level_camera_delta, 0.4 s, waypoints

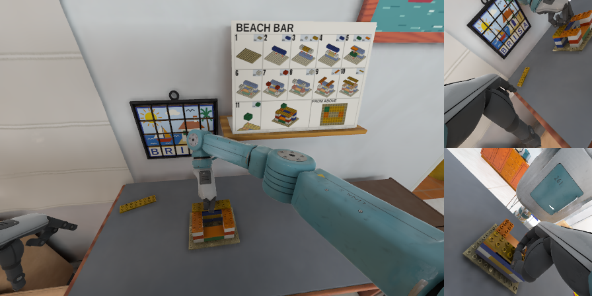R -40 461 340, 0 100 0, 13 0 -99, 0, tips 17 41 106, 20 50 107, 7 44 64. L -388 396 174, 0 100 1, -15 1 -99, 72, tips 15 12 123, 16 -105 124, 7 -44 74. Base. Head -16 34. Camera 549, 0 56 83, 100 0 0

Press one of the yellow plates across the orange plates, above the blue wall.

R508490503522507503526t498476501i498526501m500500506 L508510530500491500473t500479494i500518497m500500499 B500500499 E500500
